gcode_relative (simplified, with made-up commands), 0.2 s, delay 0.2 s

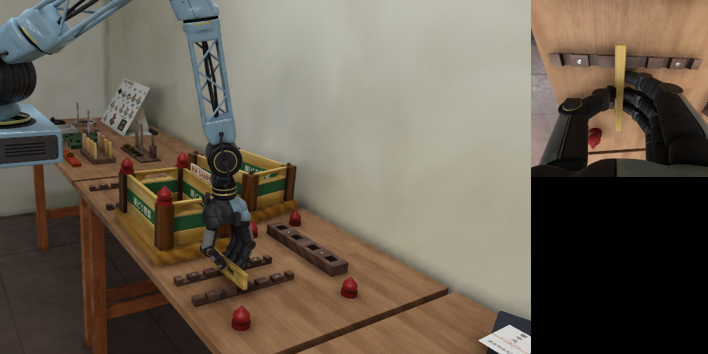R 510 -324 66, 9 -1 -100, 100 -2 9, 7, tips 0 -16 175, 30 13 178, 0 14 178, -30 15 178. Base. Camera -96 -1284 648, 57 77 -30, 82 -57 7

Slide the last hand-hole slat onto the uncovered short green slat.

G91 G1 X2.1 Y12.7 Z44.9 A0.3 B0.0 C-3.4 S0.0
